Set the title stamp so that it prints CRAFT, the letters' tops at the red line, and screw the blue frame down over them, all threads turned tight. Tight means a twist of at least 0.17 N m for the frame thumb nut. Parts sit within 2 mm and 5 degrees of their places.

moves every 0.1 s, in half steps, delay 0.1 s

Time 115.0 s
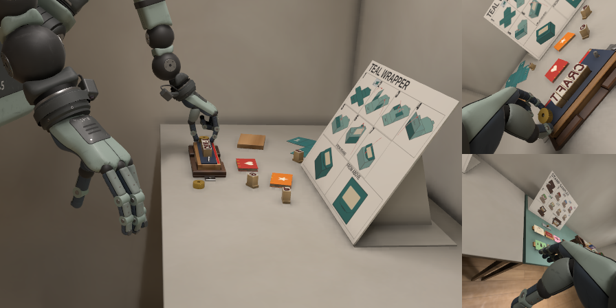C518 R465568410500600500585500447081t513490603i518589604m503590605r489590602e382508404 L489601599500600500400500492015t513479604i515440605m505463559r492465552e442486604

Lt501486497i500515497
Lt500485497i502515497
Lt498487497
Lt497487496i503514496
Lt497487496i504514496
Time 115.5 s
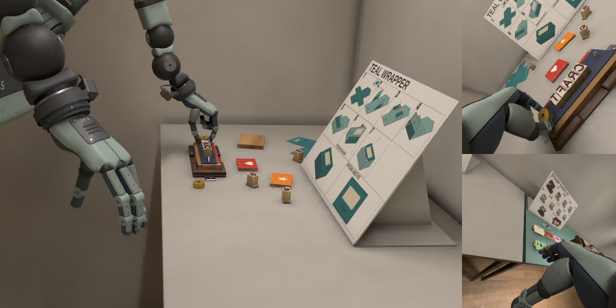C518 R465568410500600500585500447081t513490603i518589604m503590605r489590602e382508404 L489600599500600500400500492010t514475604i513444605m505463559r492465552e442486604

Lt497486496i505514496
Lt497485496i504515495
Lt498484497i503516496
Lt499484497
Lt501484497i499516496
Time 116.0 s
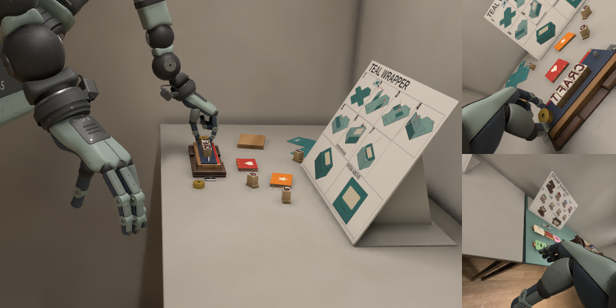C518 R465568410500600500585500447081t513490603i518589604m503590605r489590602e382508404 L489600599500600500400500492007t507474604i522446605m505463559r492465552e442486604

Lt503484496i497515495
Lt496499500i503501500
Lt495502500i504499500
Lt497503500i503497499
Lt503506500i497495499
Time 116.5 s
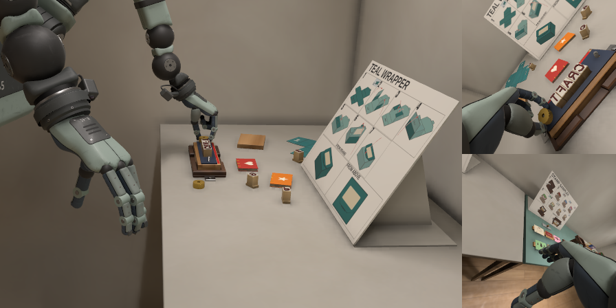C518 R465568410500600500585500447081t513490603i518589604m503590605r489590602e382508404 L489601599500600500400500492005t500472604i527448606m505463559r492465552e442486604

Lt510507500i490493500
Lt515506500i486494500
Lt512503500i488498500
Lt507496499i494505499
Lt502489498i499512498
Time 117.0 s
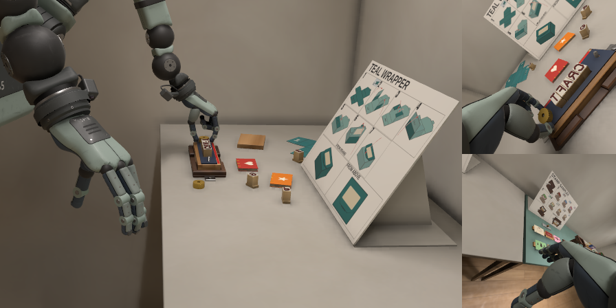C518 R465568410500600500585500447081t513490603i518589604m503590605r489590602e382508404 L489601599500600500400500492015t514479604i513441605m505463559r492465552e442486604

Lt501485497i502516497
Lt497487497
Li503514496
Lt497486496
Lt497486496i504514495
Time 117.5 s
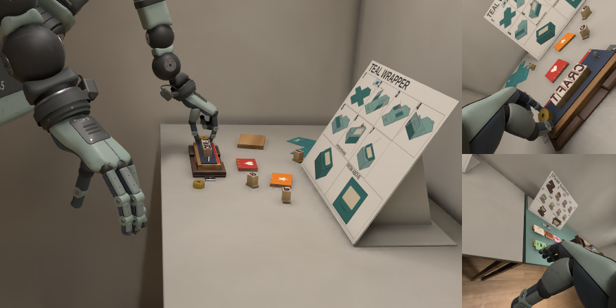C518 R465568410500600500585500447081t513490603i518589604m503590605r489590602e382508404 L489600599500600500400500492010t513476604i514444605m505463559r492465552e442486604

Lt497485496i504514495
Lt498484496i504515495
Lt499483497i502515496
Lt500483497i500516496
hold
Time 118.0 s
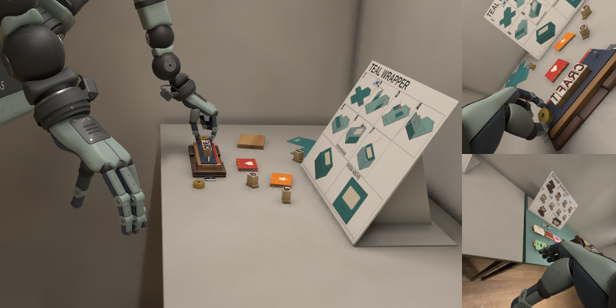C518 R465568410500600500585500447081t513490603i518589604m503590605r489590602e382508404 L489601599500600500400500492006t506473604i523446605m505463559r492465552e442486604

Lt496498500i502503500
Lt495501500i503500500
Lt496503499i503498499
Lt501505499i500496499
Lt508507500i493493500
